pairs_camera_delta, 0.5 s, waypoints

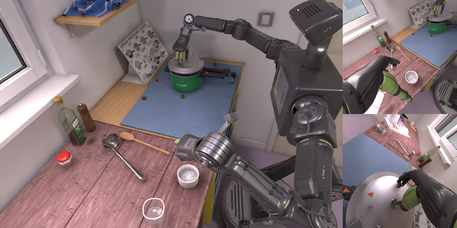R 69 -310 1348, 7 75 66, -53 59 -61, 56, tips 15 9 125, 25 80 125, 6 79 125, -10 43 56, -22 42 51. L 83 127 741, 28 51 81, 76 39 -51, 96, tips 15 12 123, 23 -106 124, 6 -106 125, -10 -40 66, -21 -39 60. Base. Camera 877, -7 -74 -67

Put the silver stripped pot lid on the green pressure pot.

R: position x=+1 y=+19 z=+16 rotation rx=+0.2 ry=+1.4 rz=-0.9 grip=-15 thumb thumb_x=+2 thumb_y=+30 thumb_z=-5 index index_x=-3 index_y=-18 index_z=-3 middle middle_x=+1 middle_y=-12 middle_z=-3 ring ring_x=+0 ring_y=-1 ring_z=+0 little little_x=+1 little_y=+0 little_z=+0 | L: position x=+0 y=+0 z=+0 rotation rx=+0.1 ry=+0.0 rz=+0.0 thumb thumb_x=+0 thumb_y=+0 thumb_z=+0 index index_x=-1 index_y=+0 index_z=+0 middle middle_x=+0 middle_y=+0 middle_z=+0 ring ring_x=+0 ring_y=+0 ring_z=+0 little little_x=+0 little_y=+0 little_z=+0
